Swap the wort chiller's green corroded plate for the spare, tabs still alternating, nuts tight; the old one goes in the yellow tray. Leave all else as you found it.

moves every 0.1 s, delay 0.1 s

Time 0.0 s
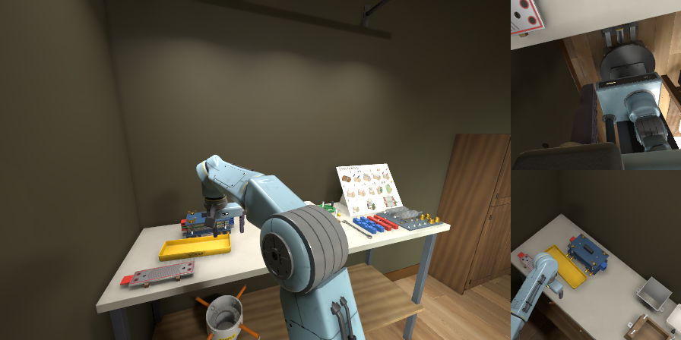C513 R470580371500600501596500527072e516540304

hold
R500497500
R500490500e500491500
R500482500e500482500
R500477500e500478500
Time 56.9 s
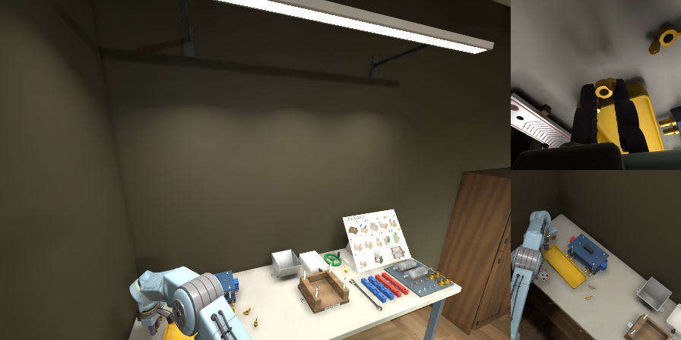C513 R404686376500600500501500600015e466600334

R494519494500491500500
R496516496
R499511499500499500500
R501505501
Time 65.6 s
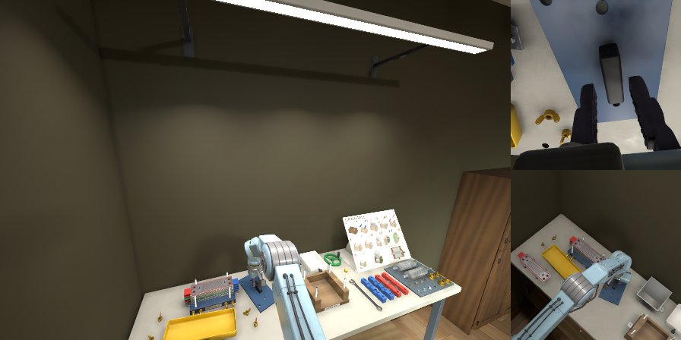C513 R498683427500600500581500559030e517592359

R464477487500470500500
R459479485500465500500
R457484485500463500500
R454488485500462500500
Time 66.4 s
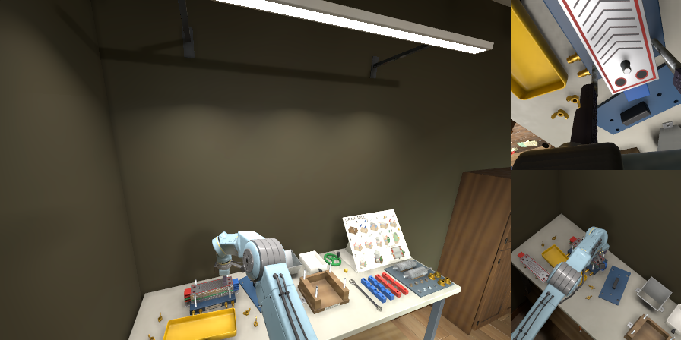C513 R463671415500600501490499600068e505586352

R483507494500486500500
hold
R499501500500499501500
R500500500
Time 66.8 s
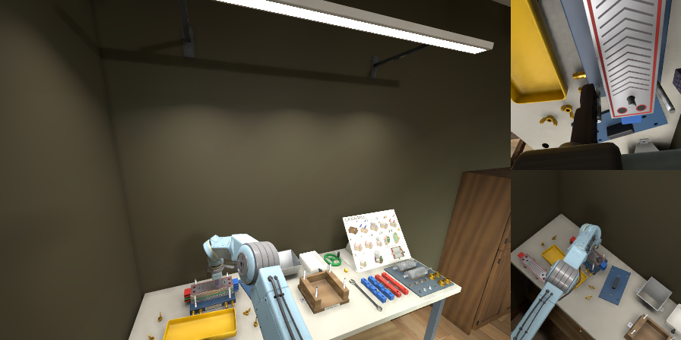C513 R457673413500600501473499596068e501588352

R500500500500500500500
R497502499
R493507499
R492512499500500501500
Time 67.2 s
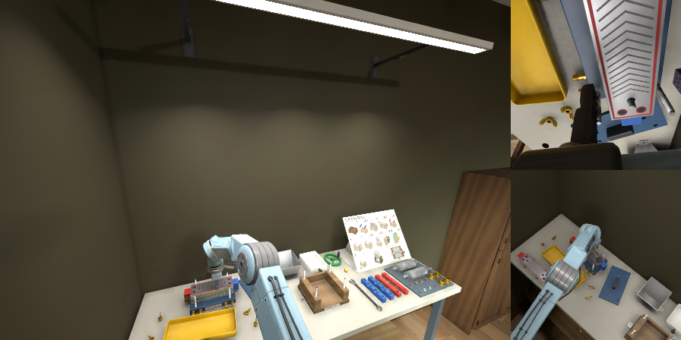C513 R456673412500600501473499596068e501588352

R494515500
R498516501
R499516501
R499512502500500500493
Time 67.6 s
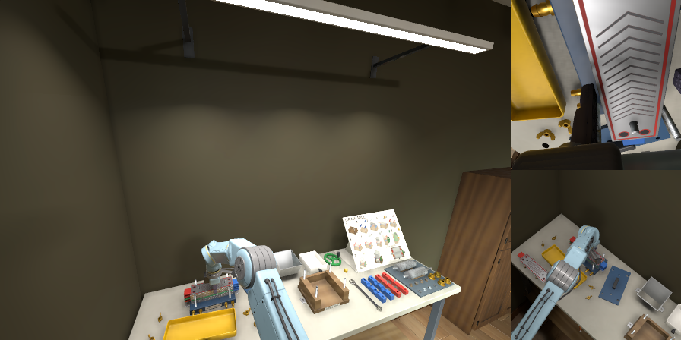C513 R454680412499600501473499596068e500592353

R499506503
hold
hold
R500500501500500500460
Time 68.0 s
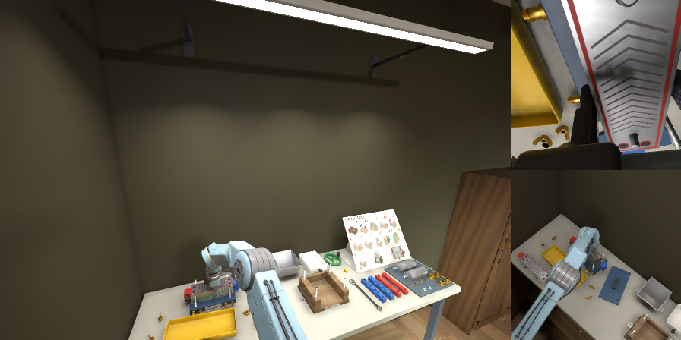C513 R454682413499600501472499596061e499595354

R500500501500500500460
R500500501500500500460
R500500501500500500490
R500500501500500500490
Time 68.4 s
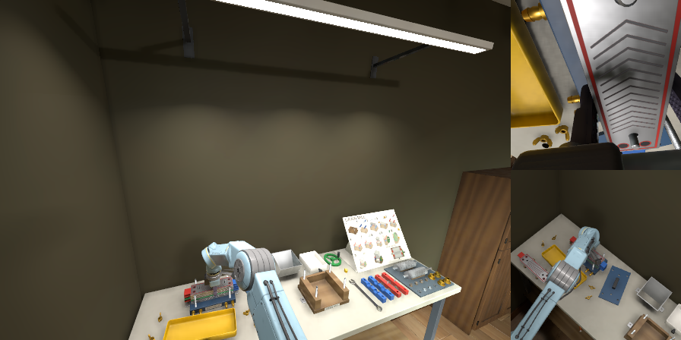C513 R454682413499600500472499596056e499595354

R500500501500500500490
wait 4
R500493501
R500485501
R500478501
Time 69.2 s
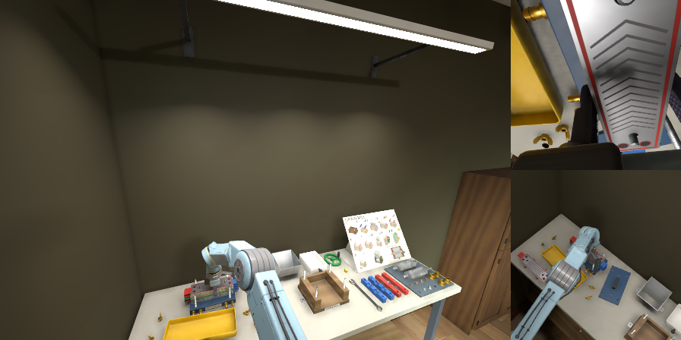C513 R454681413499600500472500596056e499595354

R499475501
R499478501
R499481501
R500489501
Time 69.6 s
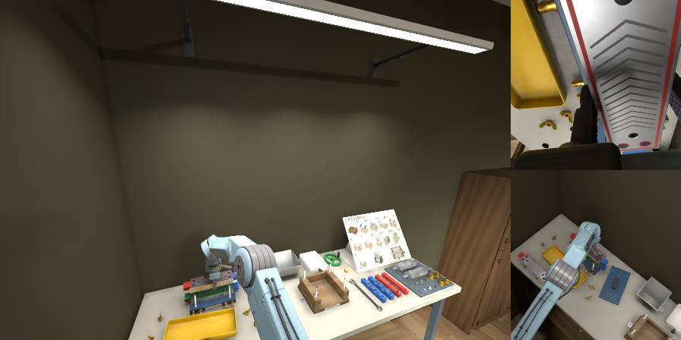C513 R454672413499600500473500596056e499591352

R500495500
R500497500
hold
hold
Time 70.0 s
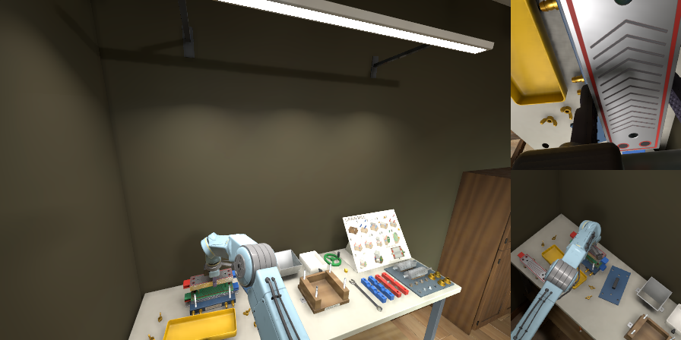C513 R454670413499600500472500596056e500590352

R500498500501500501500
R503497496
R508494489
R516493479
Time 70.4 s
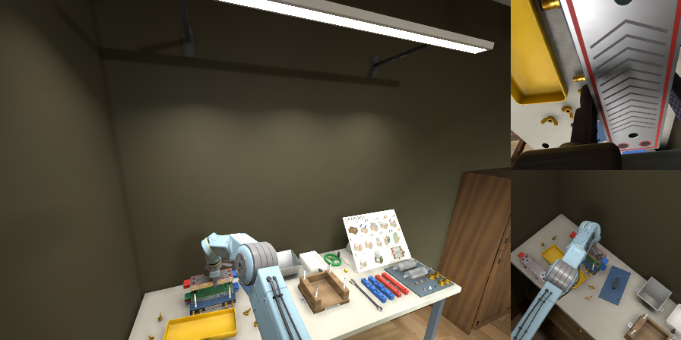C513 R455670412499600501472499596056e500588351

R526496469
R532500461
R535504457500500499500
R534508458
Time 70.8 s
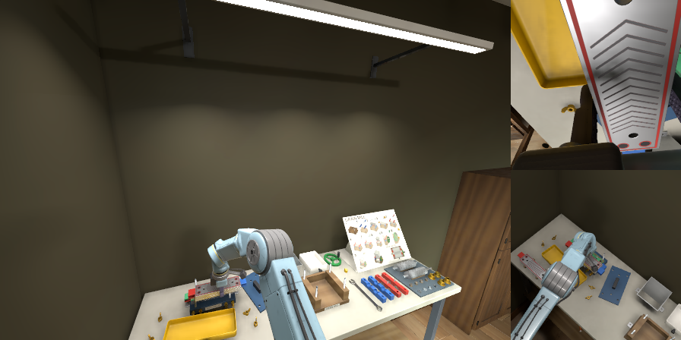C513 R465669398499600501472499596056e508575346

R534513457
R533516459
R533518459
R532518461
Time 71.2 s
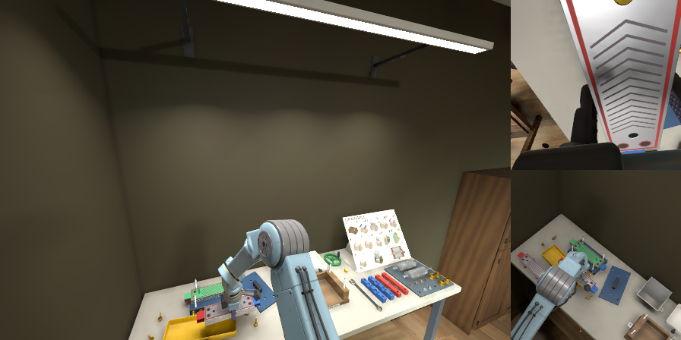C513 R480676380500600501472499596056e515564339

R531519461
R527519466
R518517477
R510517487
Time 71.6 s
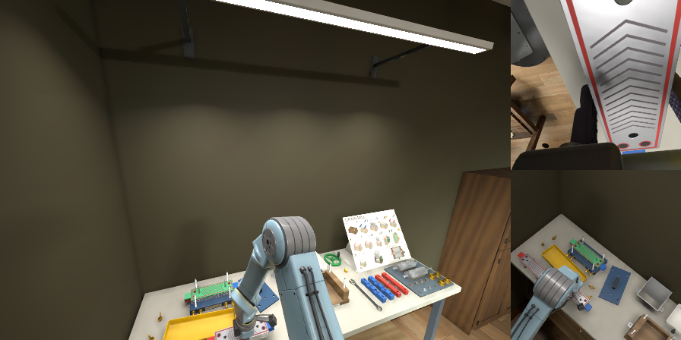C513 R492685365500600501472499596056e518561336

R506519493
R504519495
R502514498500500500500
R500508500
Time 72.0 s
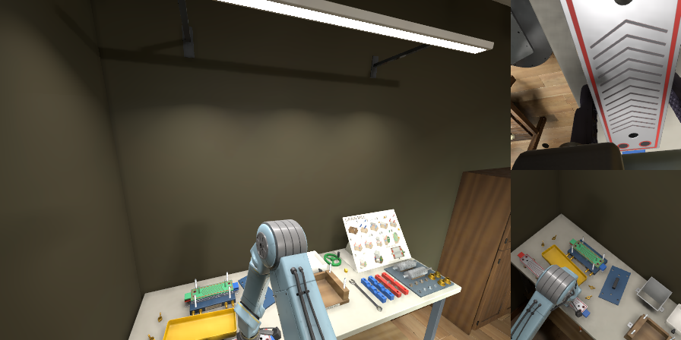C513 R495693361500600500472500596056e514564339

hold
hold
R500502500500500500511
hold
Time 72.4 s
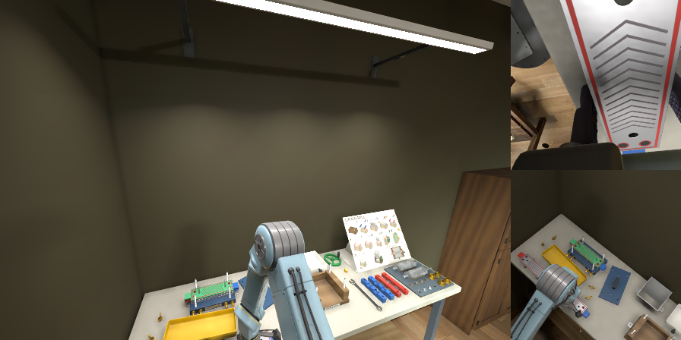C513 R495694362500600501472499596056e513566340

hold
hold
R500500500
R500495498
R501489496
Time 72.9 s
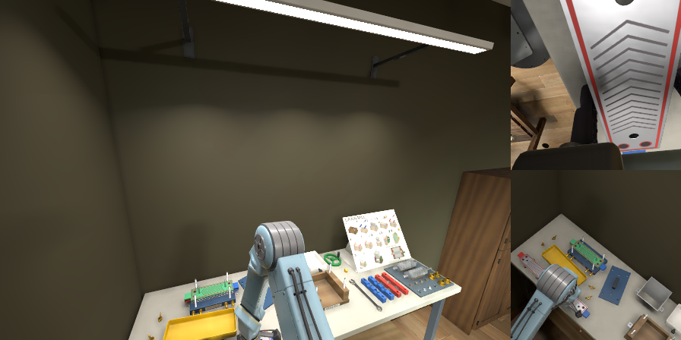C513 R495694362500600501472499596067e513566340

R500481498
R497476503
R490475514
R483479524
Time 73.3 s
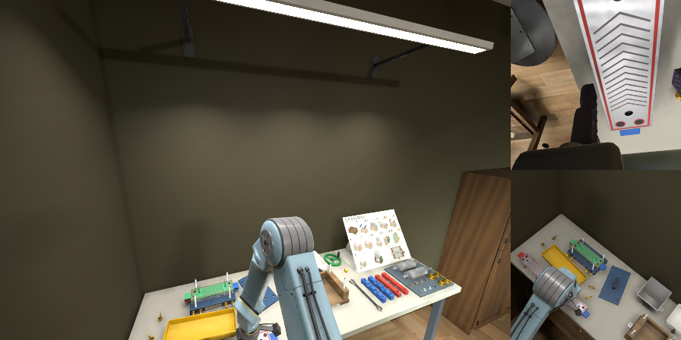C513 R494686362500600501472499596067e517561336

R476481533
R473482536
R472481538
R472481539
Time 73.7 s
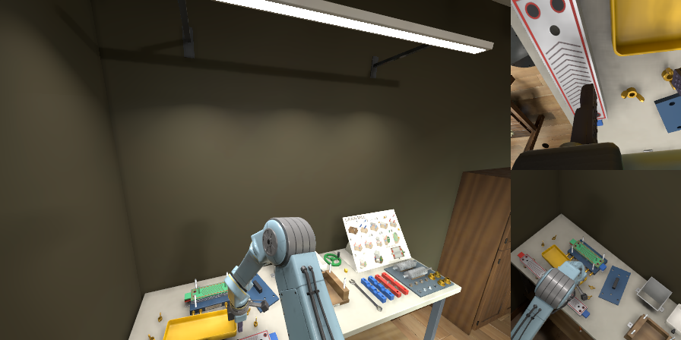C513 R484677376500600500472500596067e518561337

R472483539
R472485538
R476490532
R481496525
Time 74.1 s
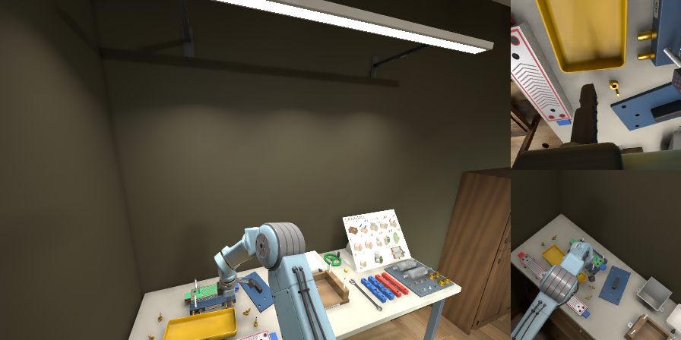C513 R472670393500600500472500596067e514568342

R484500522
R484503522
R481511526
R478520530501500501500
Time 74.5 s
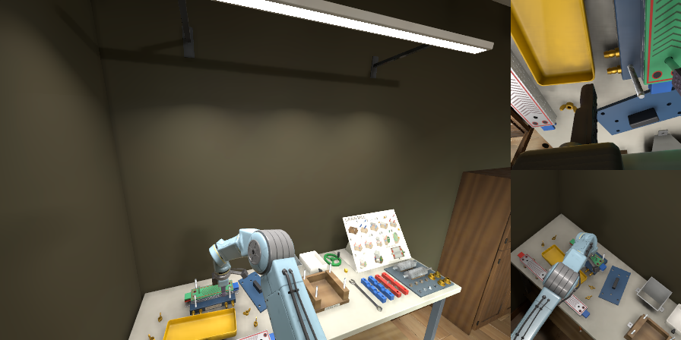C513 R465670403500600500472500596067e509575347

R481521526
R487516518
R493509509
hold
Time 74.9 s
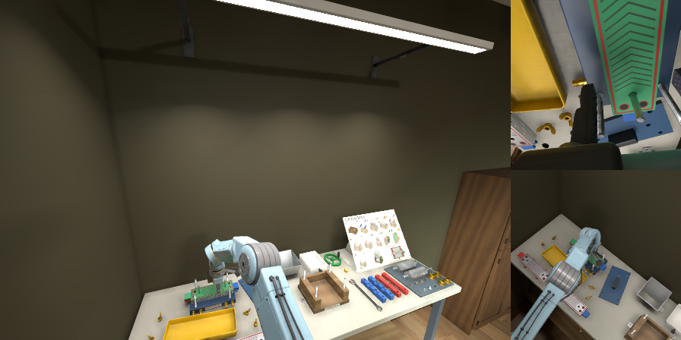C513 R458678412499600501472499596067e503590353

hold
hold
R496504499
R492509499
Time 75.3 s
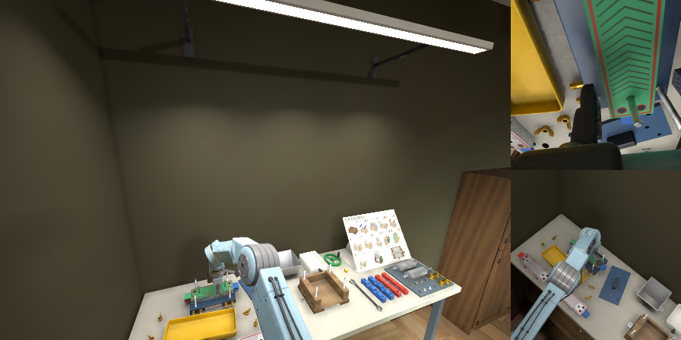C513 R457679413499600501472499596067e502591353

R492512500
R495510501500500500494
R497506502
R498503503
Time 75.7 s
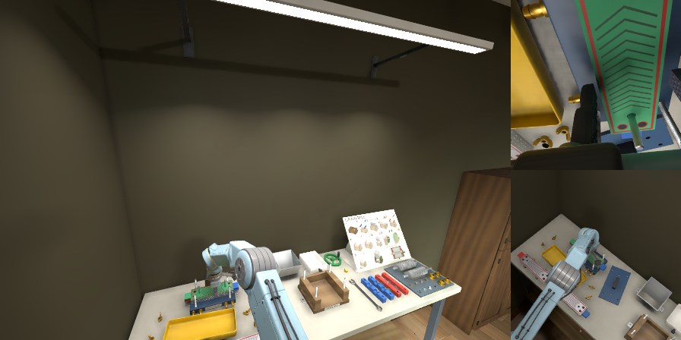C513 R454683413499600501472499596061e500594354

hold
hold
R500500501500500500460
R500500501500500500460
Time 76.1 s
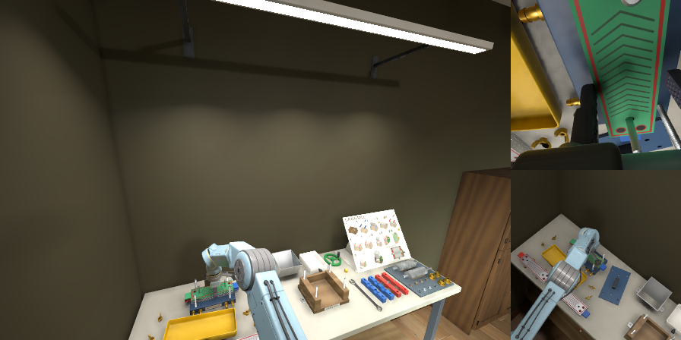C513 R454684413499600501472499596059e499596355

R500500500500500500460
R500500500500500500490
R500500500500500500490
R500500500500500500490
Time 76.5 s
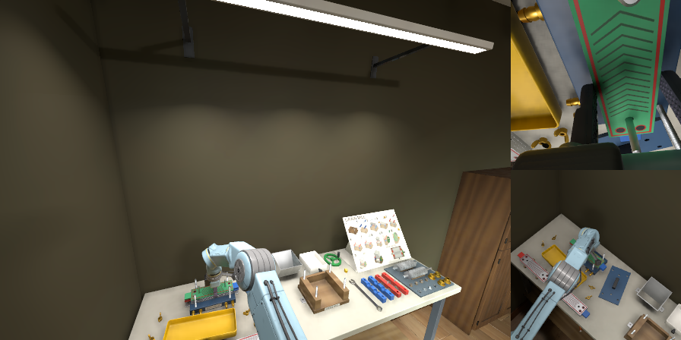C513 R454684413499600501473499596055e499596355

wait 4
R500492500
R500484500
R500477500
R500476500
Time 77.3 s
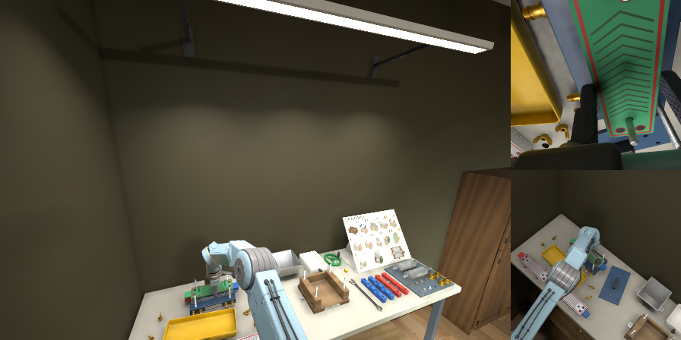C513 R454680413499600501472499596055e499594354

R500477500
R500481500
R500489500
hold
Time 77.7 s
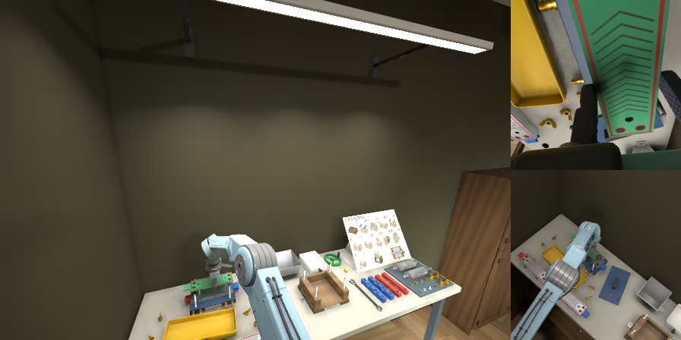C513 R454671413499600501473499596055e500589352

hold
R500497493
R500495483500501500500
R500495468500503500500
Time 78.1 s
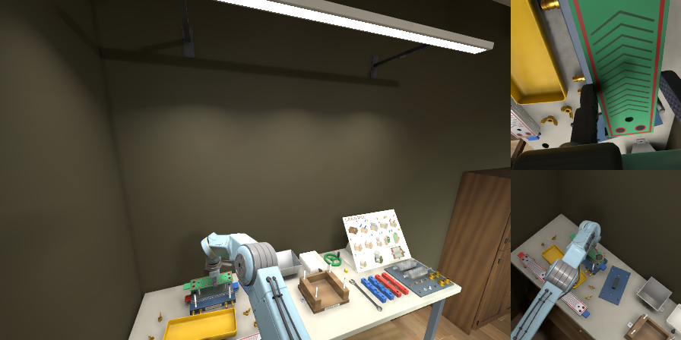C513 R454670412499600501472499596055e500588351

R500499456500504500500
R500505451500503499500
R500512452499503499500
R500523458499503500500
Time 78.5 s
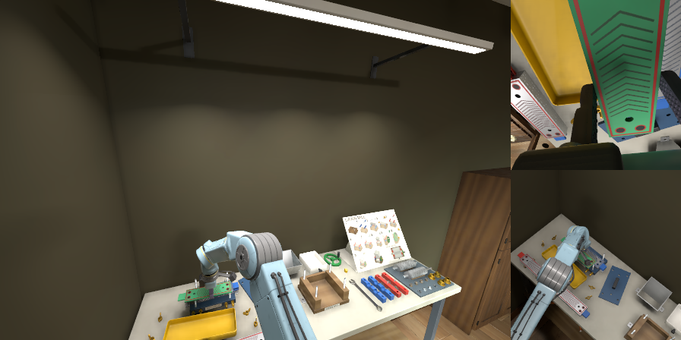C513 R454670396499600501477499597055e501576344

R501530466500503500500
R501528474
R500519482500501500500
R500510490
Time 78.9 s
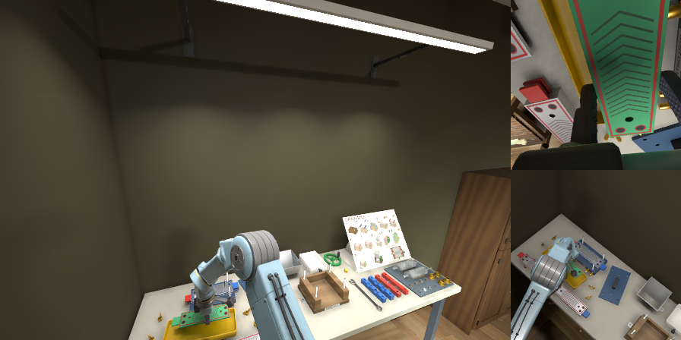C513 R454681380500600500481500598055e499573341

hold
R500500500
hold
R500501500
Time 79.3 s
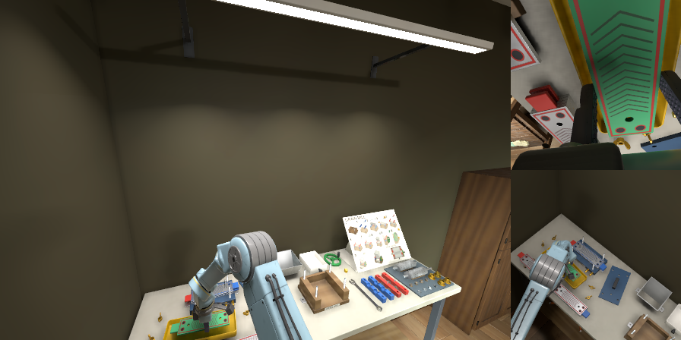C513 R454683378500600500481500598055e498574340

R500507500
R500513500
R500518500500501500500
R500519500
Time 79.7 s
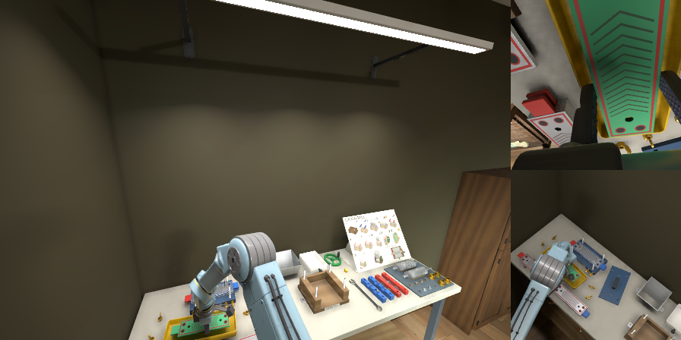C513 R454687378500600500481500598055e497575341

R500516500
R500510500
hold
hold
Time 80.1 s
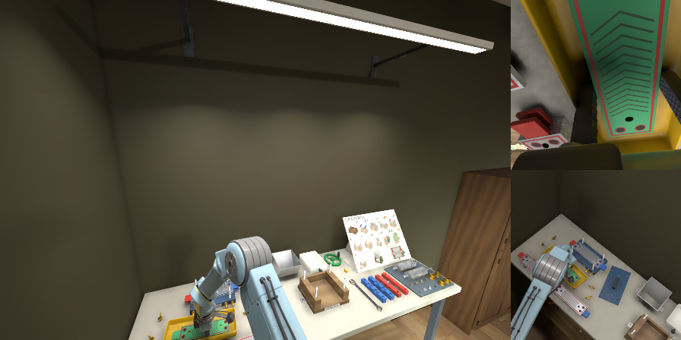C513 R454693378499600500482500598055e495579343

hold
R500502500499500499510
R500502500499500499504
R500497499
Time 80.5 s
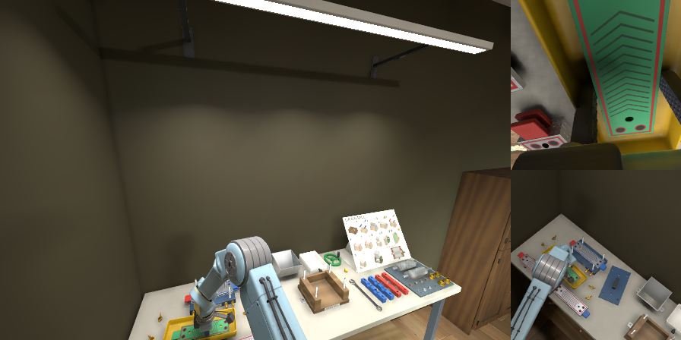C513 R454693378500600501482499598057e495580344

R501487498
R500480498
R500478499
R496483493500499500500
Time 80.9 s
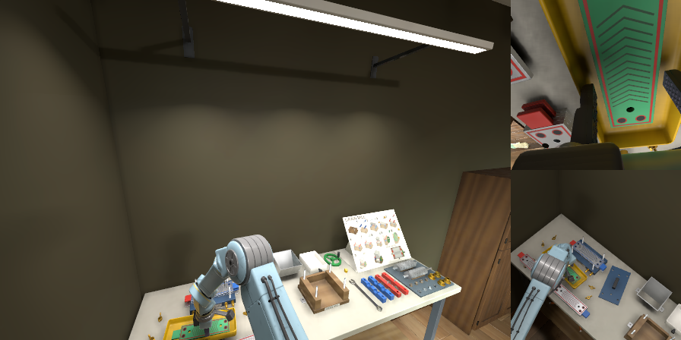C513 R454689377500600500482500598059e496577342

R491490481500498500500
R484497466500498500511
R478499456500497500500
R476500452500496500500
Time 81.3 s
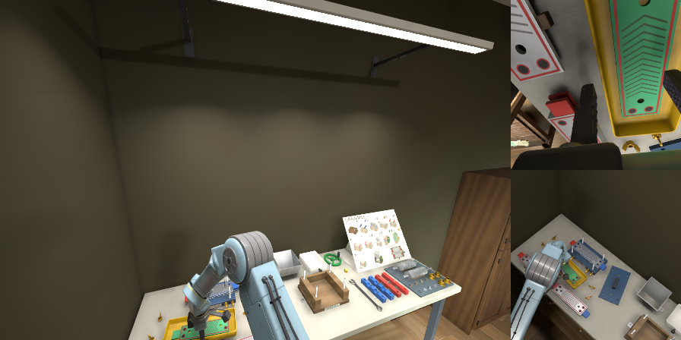C513 R450684369500600500480500598059e494571337

R476500452500497500500
R479500457500497500500
R484500467
R491500480500499500500
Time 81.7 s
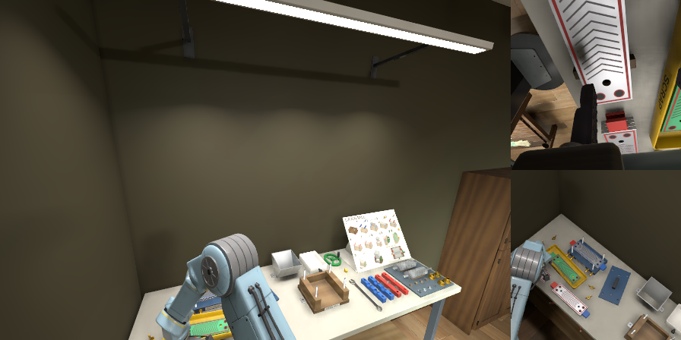C513 R440684349500600500475500597070e485568327

R496500491
hold
hold
R496507500
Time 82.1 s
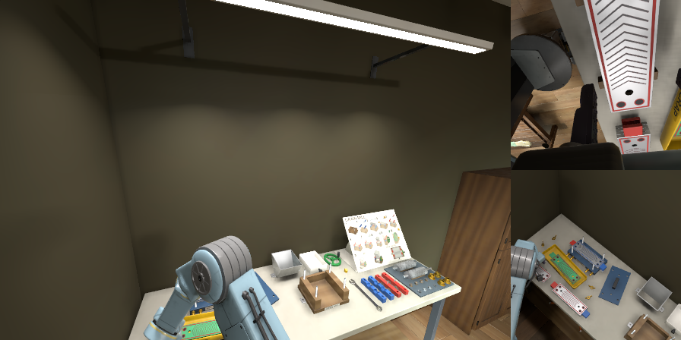C513 R437684343500600501474499597070e483567324

R493514499499499501500
R492517500
R495515501500500501491
R497509502
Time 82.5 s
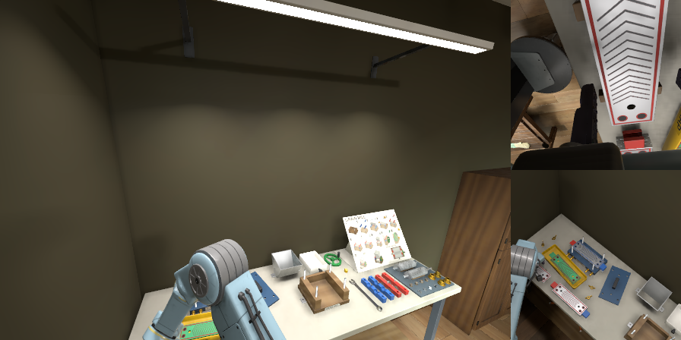C513 R435688343499600499474500596070e480571326

R498504503
hold
hold
R500499500500500500460
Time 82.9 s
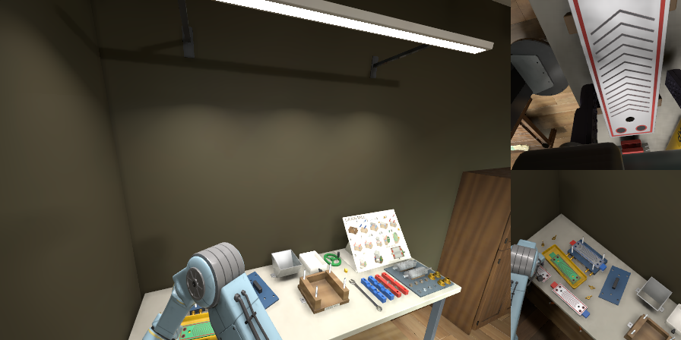C513 R434691344499600500474500596061e479573327

R500500500500500500460
R500500500500500500460
R500500500500500500490
R500500500500500500490
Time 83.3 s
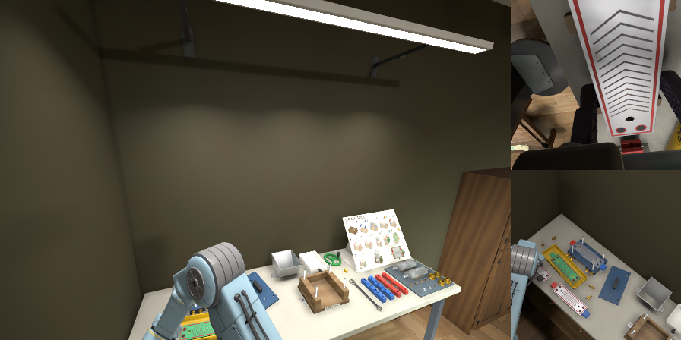C513 R434691344499600500474500596056e479573327

R500500500500500500490
hold
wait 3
R501491501
R501482504
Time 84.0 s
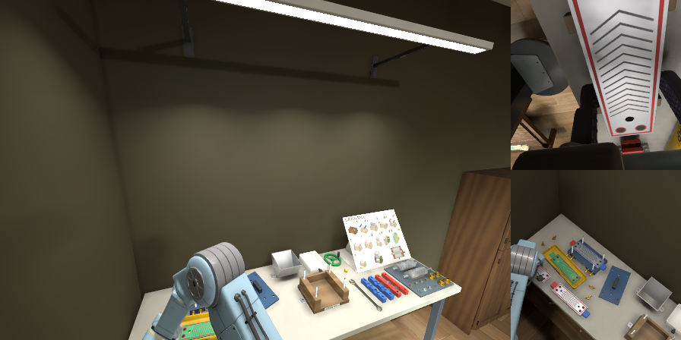C513 R434691344499600500474500596055e479573327

R504479512
R506481522
R509483534
R512483543
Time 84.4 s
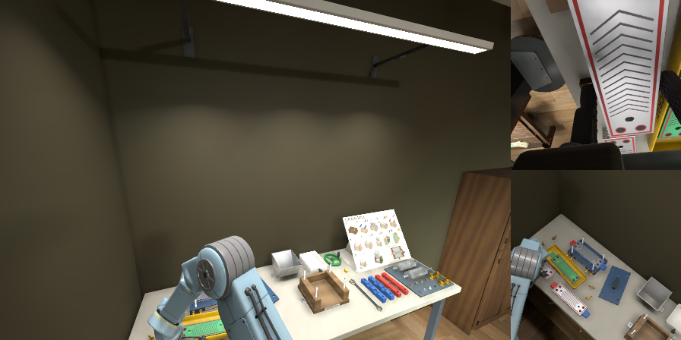C513 R436682351499600500474500596055e484569327

R513485546
R513485547
R513485546501499500500
R514484547
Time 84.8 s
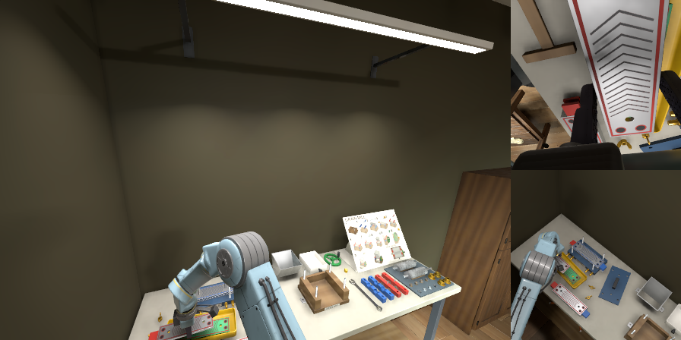C513 R442675371499600500474500596055e492570335

R513485547
R513487548
R513491548
R514495549
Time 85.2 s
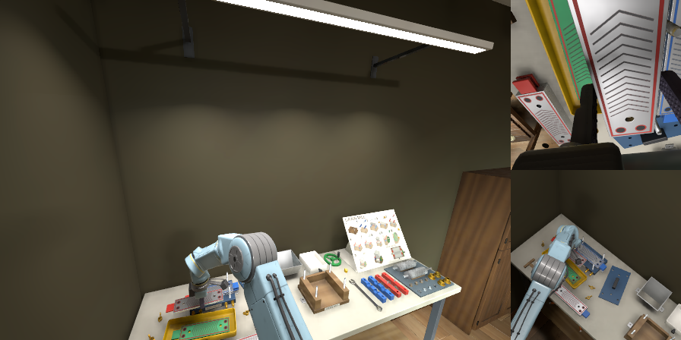C513 R448669392499600500473499596055e498575342

R513499547
R512501543
R508505531
R504507517
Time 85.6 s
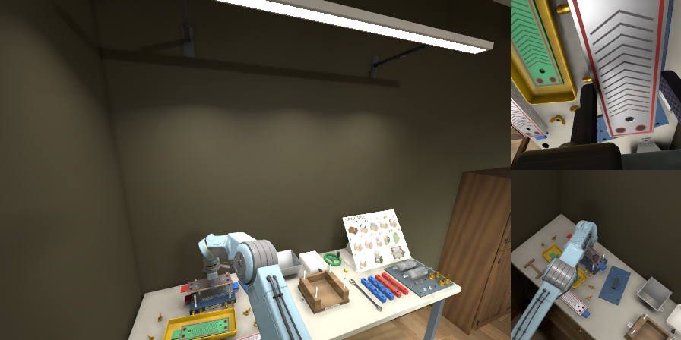C513 R454669411499600500473499596055e500586350

R501505506
hold
hold
hold
R500503500
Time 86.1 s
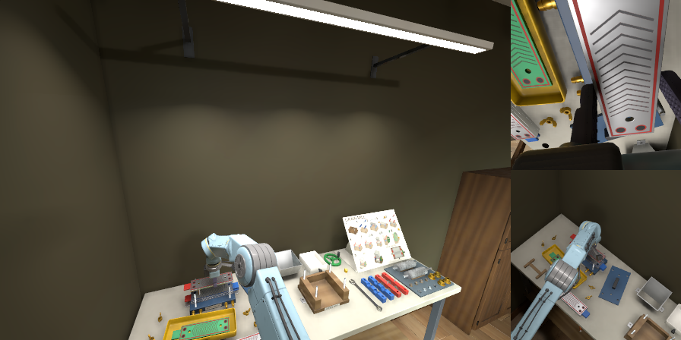C513 R454671414499600501473499596055e500590352

R500506499
R500507499
R500505500
R500503500
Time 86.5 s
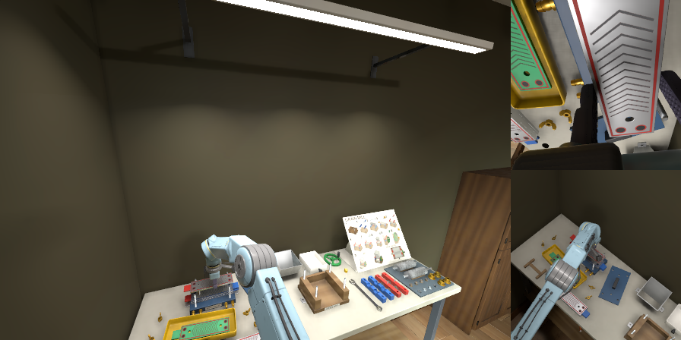C513 R454673413499600501473499596055e500591352

hold
hold
hold
R500507500
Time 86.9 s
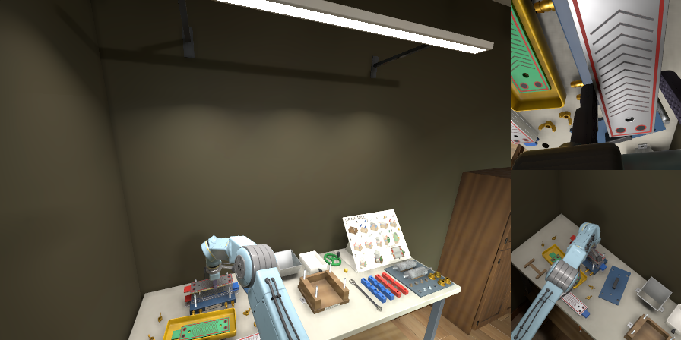C513 R454674413499600501473499596055e500591353

R500514500
R500519500
R500517500
R499514500
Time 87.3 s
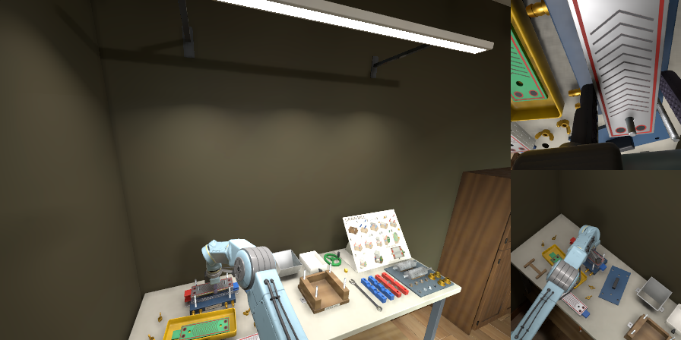C513 R454680413499600501473499596055e499594354

R500509500
R500503500
hold
hold
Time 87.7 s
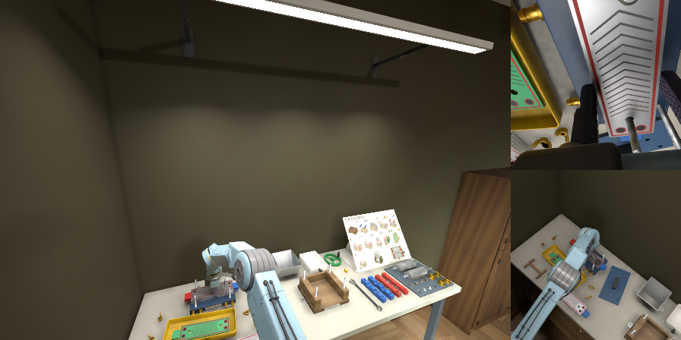C513 R454684413499600501473499596055e499596355

R500501500500500500512
hold
hold
hold
R500499500
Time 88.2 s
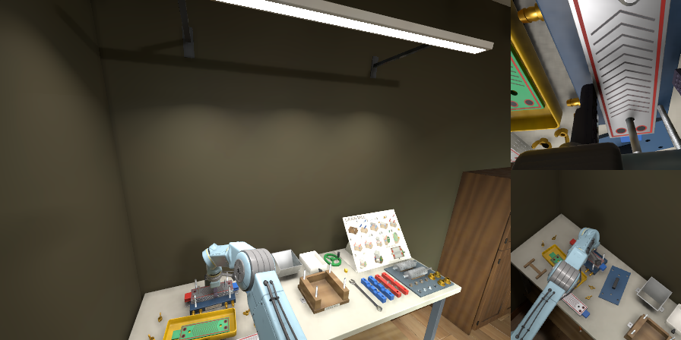C513 R454684413499600500473499596067e499596355

R501494499
R502487495
R509481488
R517479480
